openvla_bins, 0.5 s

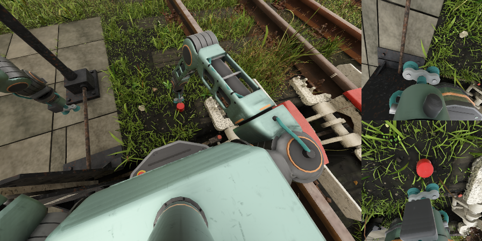R -15 -148 887, 0 41 91, 94 -32 14, 40. L -529 -50 583, 0 41 91, 94 -32 15, 40. Camera 888, 0 -41 -91

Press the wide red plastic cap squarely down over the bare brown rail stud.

121 135 158 128 127 129 255 128 128 128 128 128 128 255
